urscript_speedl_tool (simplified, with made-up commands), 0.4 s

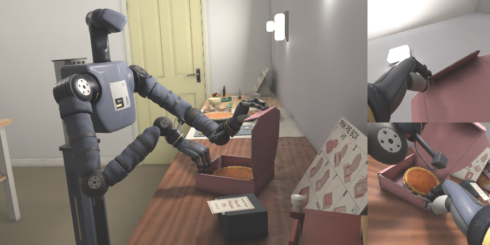R 47 442 1207, 22 97 12, 87 -14 -47, 0, tips 16 40 124, 22 53 125, 4 53 125, -13 52 122, -27 52 109. L 266 233 1195, 81 -6 -59, 6 100 -3, 0, tips 15 -40 124, 21 -53 125, 4 -54 125, -13 -54 122, -27 -53 109. Base. Camera 1298, -1 21 98, 100 7 0

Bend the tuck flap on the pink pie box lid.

right: speedl(in_tool([0.002, 0.002, -0.003, 0.00, 0.00, 0.00]), a=5)
right: rq_move(238)
right: set_thumb([-0.002, -0.046, 0.015])
right: set_index([0.005, 0.031, 0.008])
right: set_middle([0.000, 0.019, 0.005])
right: set_ring([-0.002, 0.020, 0.004])
right: set_little([-0.002, 0.019, 0.002])
left: speedl(in_tool([0.009, -0.037, -0.047, -0.67, 0.04, -0.07]), a=5)
left: rq_move(237)
left: set_thumb([-0.002, 0.045, 0.014])
left: set_index([0.002, -0.028, 0.007])
left: set_middle([-0.001, -0.022, 0.005])
left: set_ring([-0.001, -0.021, 0.005])
left: set_little([-0.001, -0.008, 0.000])
set_base([0.000, 0.000, 0.000])
